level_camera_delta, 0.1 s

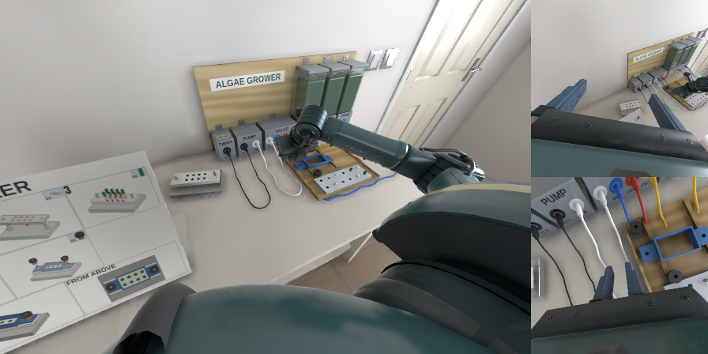R 79 368 490, -13 85 51, 97 1 25, 21. L -325 -33 186, 5 35 94, 95 26 -15, 110. Base. Head -26 43. Camera 1327, 0 69 73, 100 0 0

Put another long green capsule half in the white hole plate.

R565504505500509500500 L500500500500500500500 B500500500
